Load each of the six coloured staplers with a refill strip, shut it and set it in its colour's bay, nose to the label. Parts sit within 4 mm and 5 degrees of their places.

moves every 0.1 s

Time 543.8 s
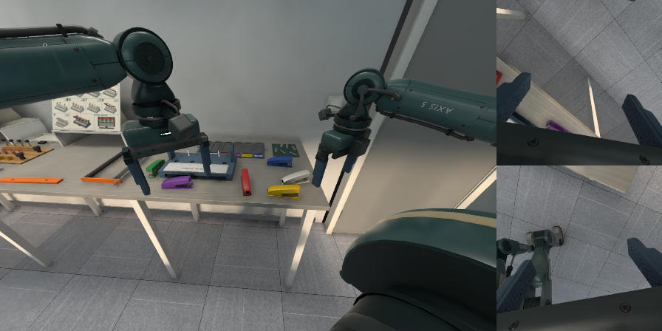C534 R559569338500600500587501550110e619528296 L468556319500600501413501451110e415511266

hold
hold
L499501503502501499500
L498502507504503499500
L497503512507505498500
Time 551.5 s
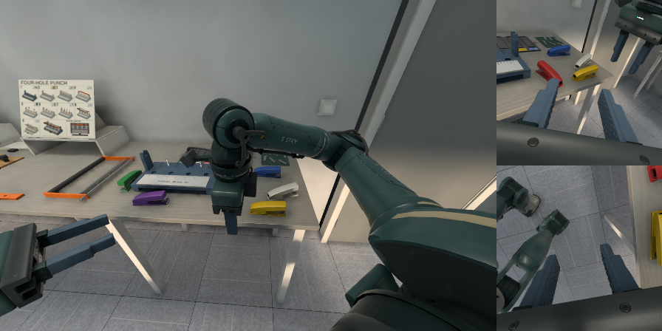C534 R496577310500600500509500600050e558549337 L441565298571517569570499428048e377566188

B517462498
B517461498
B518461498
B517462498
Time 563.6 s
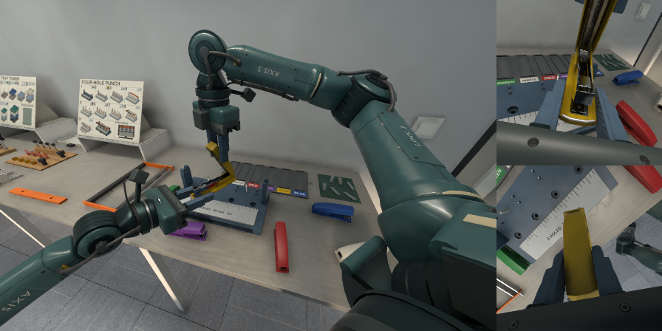C534 R486555343499600499570500429030e559520335 L477575333570519569570501429034e391579239

R522495522e517494496
R522500522e516500497
R522505522
R522509522501500499500
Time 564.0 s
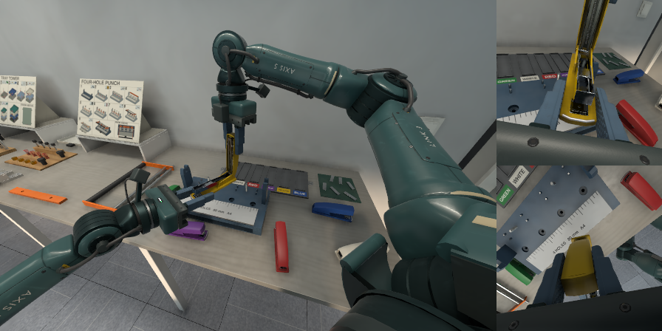C534 R495556351498600498570500429031e566519334 L477575333569520569570501429034e391579239

R521513520498500502500
R518517519494500506500
R515520516486500514500
R512521512479500520500
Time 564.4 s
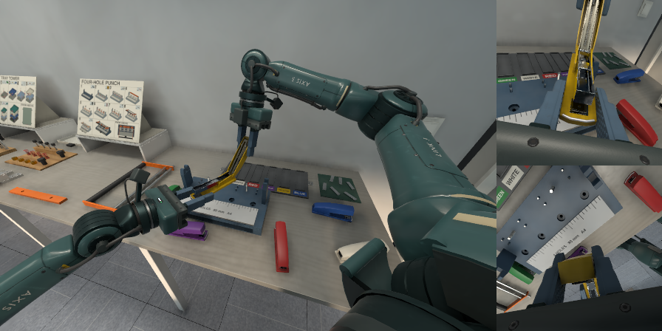C534 R502562358482597483570500429030e574527334 L477575333569520569570500429034e391579239

R510521509478500522500
R507520507480500520500
R504518504483500517500
R502517502485500515500
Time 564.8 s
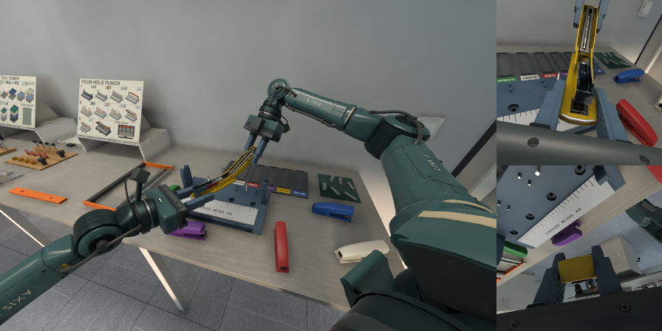C534 R504570360456579457570500429030e582538333 L477575333570520569570500429034e391579239

R500514500487500513500
R499512499489500511500e502512499
R499508499494500506500e500506500
Re500501500
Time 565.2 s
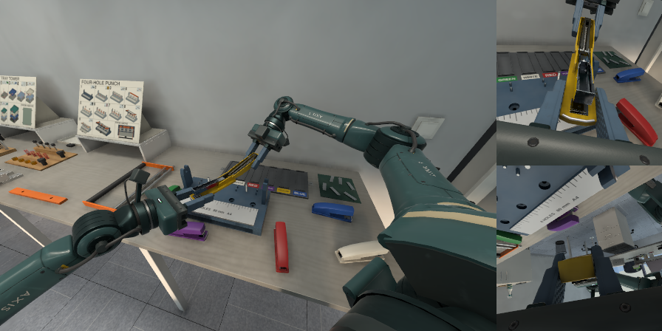C534 R504574360446566448570501429030e583544332 L476576333569521569570501429034e391579239

hold
hold
hold
R500502500500500499510
hold
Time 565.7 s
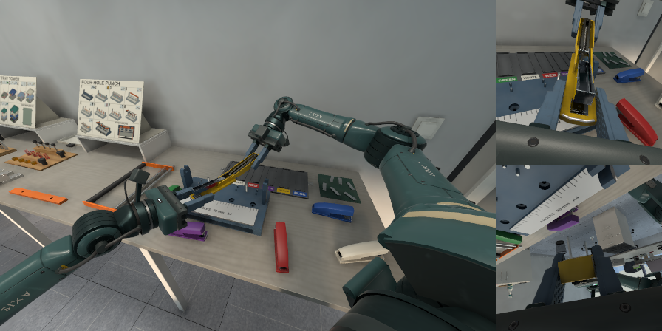C534 R504575360446566448570500429035e583544332 L476575333570520569570501429034e391579239

hold
hold
R501498501
R508489508
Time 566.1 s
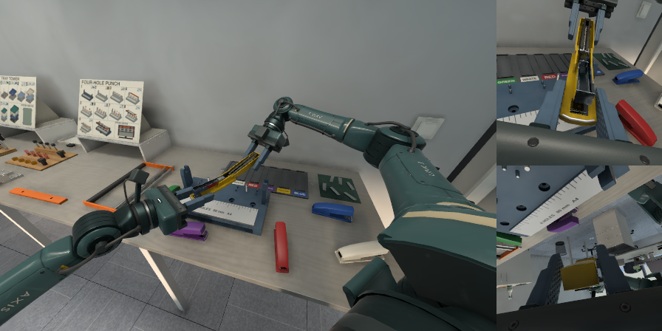C534 R504575360447567448570500429040e583544333 L476575333570519569570501429034e391579239

R515479515
R519470517
R521468516499501498500
R531480513497509490500
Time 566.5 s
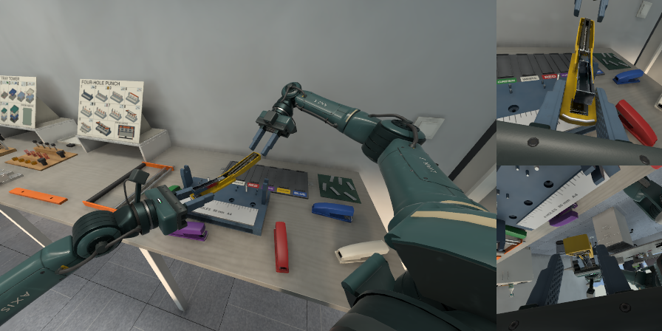C534 R511563367447567448569499428040e581540333 L476575333570520569570501429034e391579239

R541498509495517480500
R546516507494522476500
R544527506494524476500
R543532506495526476500
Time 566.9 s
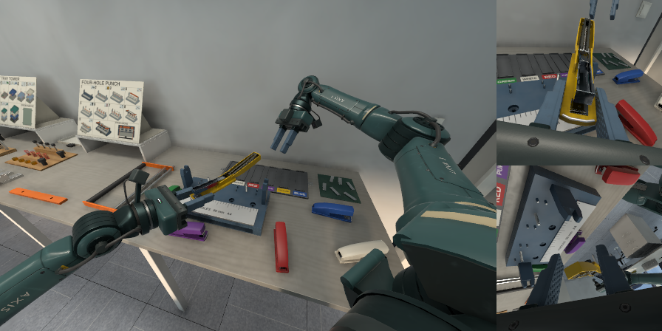C534 R529568370455578456541475412040e589538329 L476575333570520569570501429034e391579239

R543532507496527477500
R544532507497528478500e522502485
R543532507497528480500e520502485
R543532507498528481500e518503486
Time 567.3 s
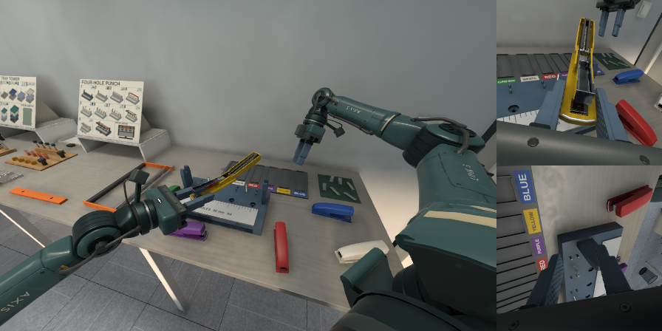C534 R548582373467589468493464407040e599539323 L476575333570520569570501429034e391579239

R543532507500529481500
R543531507501530482500
R543531507502530483500
R544531507503531484500
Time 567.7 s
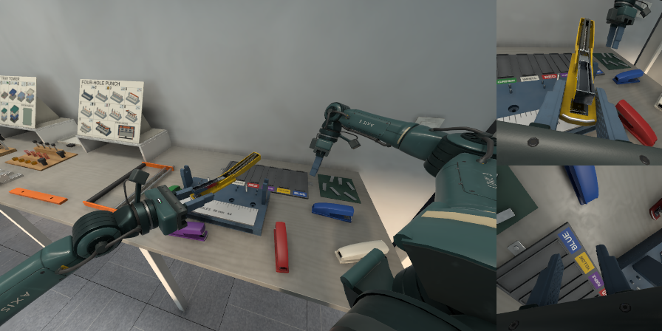C534 R567595376480596480446472421040e606542317 L476575333570520569570501429034e391579239

R544531507504532486500
R544531507505532487500
R543530507506532488500
R538527507506529490500
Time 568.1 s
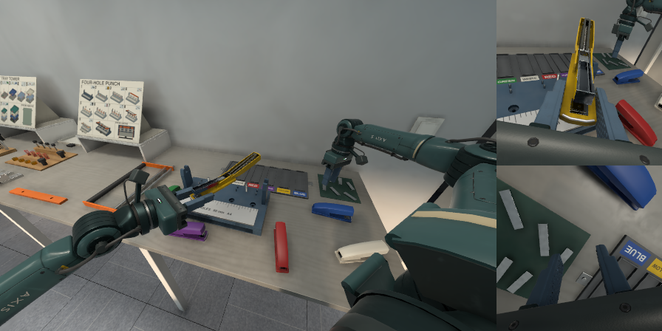C534 R585608379493600494412491454040e611544311 L476575333570520569570501429034e391579239

R532522505506524492500
R520513503504514495500
hold
hold
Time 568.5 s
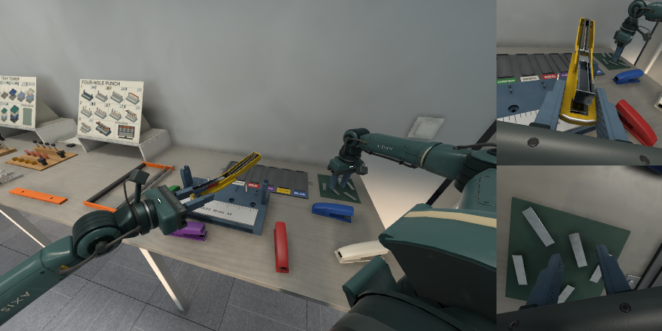C534 R595614380500600500403500475040e613545309 L476575333570520569570501429034e391579239

R499500500500500500500
hold
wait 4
R499500501
hold
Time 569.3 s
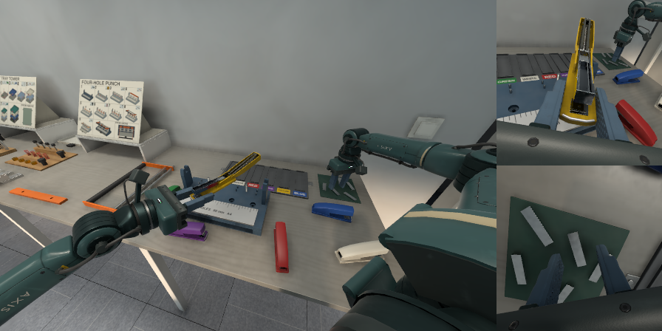C534 R594614380500600500403500475040e613545309 L476575333570520569570501429034e391579239

R500500500
hold
R501500500500500500483
R500500500
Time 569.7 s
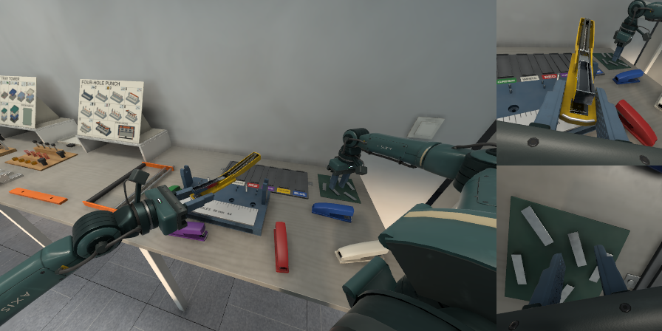C534 R594615380500600500403500475032e613545309 L476575333570520569570501429034e391579239

hold
hold
R500501500
R501507500499499499500
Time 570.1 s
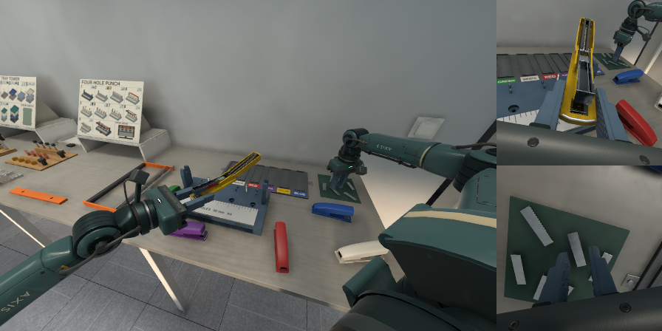C534 R594615380500600500403500475023e613545309 L476575333570520569570501429034e391579239

R502513501498498499500
R502515501
R501512500499499500500
R501506500
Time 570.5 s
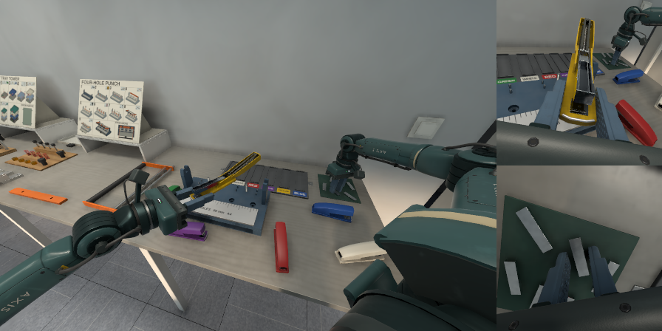C534 R595620380501600498404500472023e611545311 L476575333570520569570501429034e391579239

R500502500
hold
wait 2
R500500500500500500484
hold
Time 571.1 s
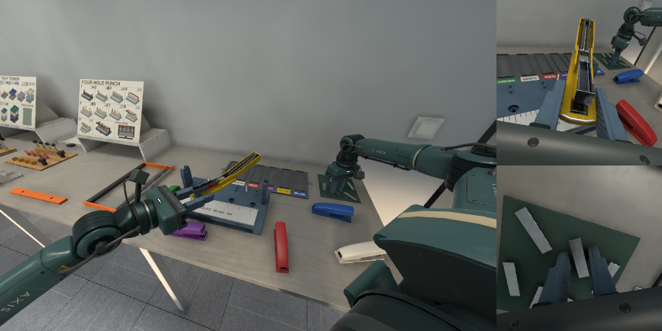C534 R595621381501600498404500472018e611546311 L476575333570520569570501429034e391579239

hold
hold
hold
hold
R497492499500498499495
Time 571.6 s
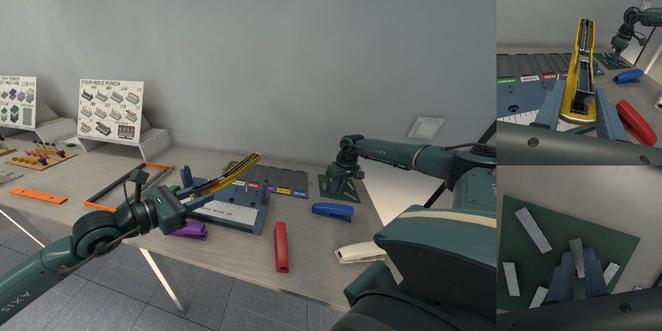C534 R595620380501600497404500472012e611546311 L476575333570520569570501429034e391579239

R491479496500495499500
R481470492499490500500
R469468487498483500500
R462469485497479499500
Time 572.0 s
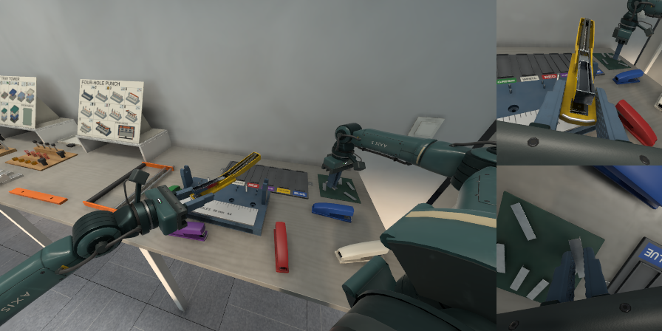C534 R585608377502600497411500455012e612544309 L476575333570520569570501429034e391579239

R460470483497478499500
R460470483496478500500
R460470484496478501500
R460470484496479501500e489491512 Le500501500
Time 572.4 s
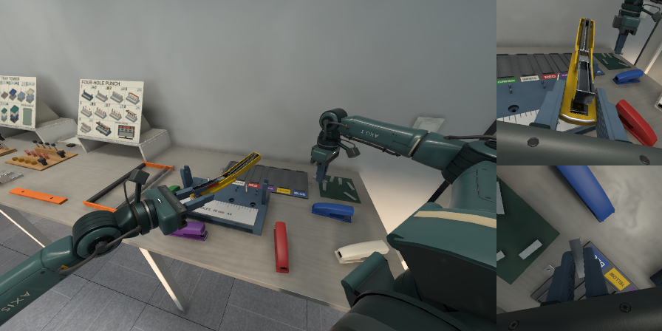C534 R568595370504600493430498429012e610543312 L476575333570520569570501429034e391579239

R460471484496479500500
R460470484497479500500
R460470483496478501500
R460470484496478502500
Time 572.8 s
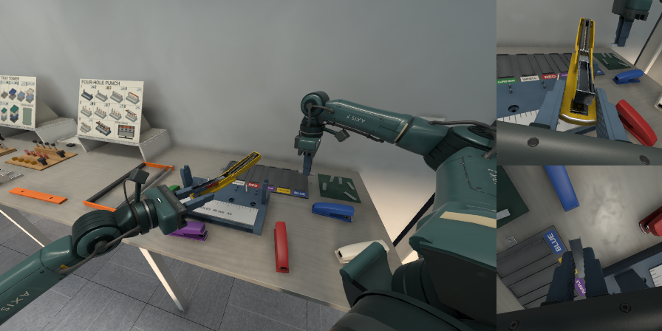C534 R551582363506599489456493411012e604538318 L476575333570520569570501429034e391579239

R460470484496478502500
R460470484496478501500
R460470484496479502500e474482516
R460470484496479502500
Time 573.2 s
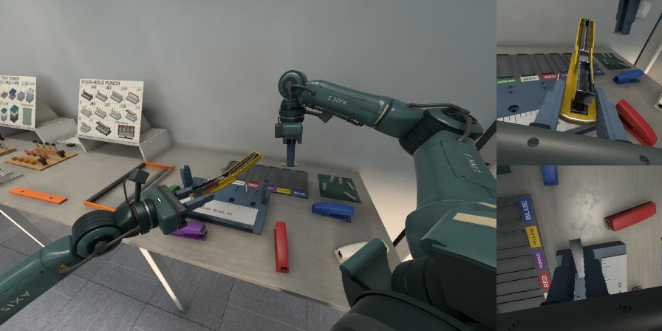C534 R533569356508599486486487402012e594533326 L476575333570520569570501429034e391579239

R460470484496479502500e470477513
R458473483495478502500e469470509
R457476482495478503500e467464505
R455483482495479503500e465468503
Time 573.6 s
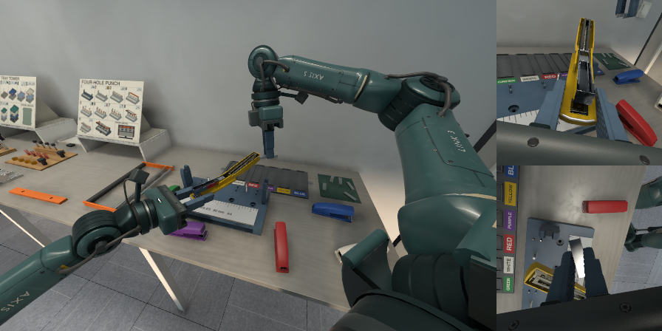C534 R515558349510598482518481404012e580520330 L476575333570520569570501429034e391579239

R453492481496479503500e462478505
R452501481496479503500e460491508
R452506481495479504500e459498509
R452509481495479504500e458501507
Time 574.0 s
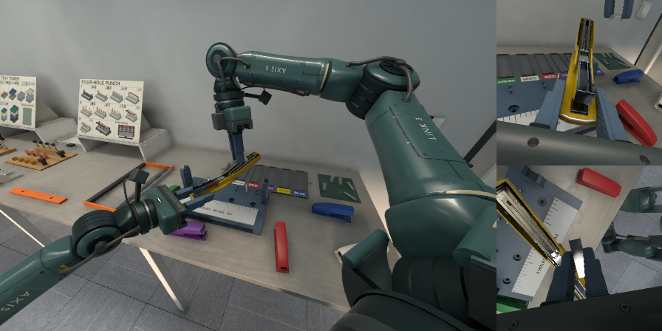C534 R495559341512597479548476416012e563515333 L476575333570520569570501429034e391579239

R452509481495479504500
R457513483495482504500
R469518488496487503500
R482517493498492502500
